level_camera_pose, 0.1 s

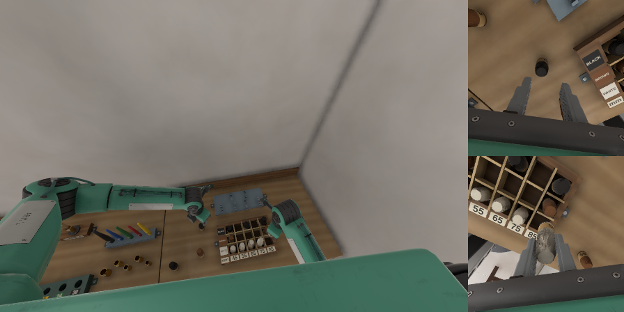R 177 730 235, 0 100 4, 64 -3 77, 26. L -158 759 291, 0 100 0, 83 0 -55, 42. Base. Head -6 47. Camera 882, 0 73 68, 100 0 0
R544682309500600504564497577026 L461690323500600500583500445042 B500500500 E500500

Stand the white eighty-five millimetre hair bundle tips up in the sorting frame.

R542691306500600500557500582016 L458698323499600500583500445042
